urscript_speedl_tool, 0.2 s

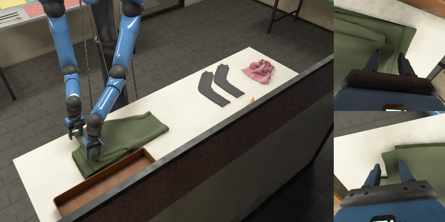R -512 1191 1051, -15 98 -13, 77 19 61, 50. L -391 1186 908, -20 97 -16, -76 -26 -60, 50. Base. Camera 1246, 0 69 72, 100 0 0

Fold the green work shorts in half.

speedl(in_tool([-0.017, -0.064, -0.021, -0.10, 0.03, -0.01]), a=5) # right
rq_move(95) # right
speedl(in_tool([0.010, 0.068, -0.015, 0.08, 0.00, 0.00]), a=5) # left
rq_move(95) # left
set_base([0.000, 0.000, 0.00])
